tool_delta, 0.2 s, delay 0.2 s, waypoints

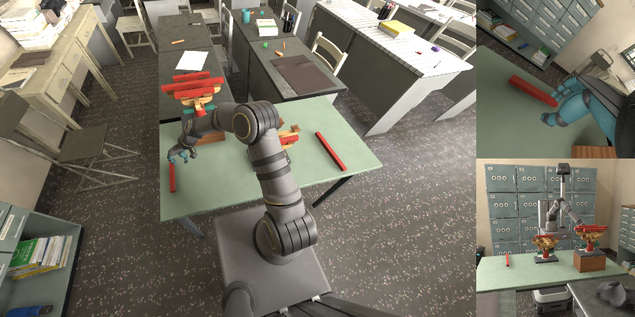R -262 659 411, 1 100 -8, -100 0 -1, 36, tips 13 15 104, 18 63 105, 4 64 105. Base. Head -15 57. Camera 762, 0 84 55, 100 0 0

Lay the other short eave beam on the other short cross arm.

R524559550501492475499t500500500i500499500m500501500 B500500500
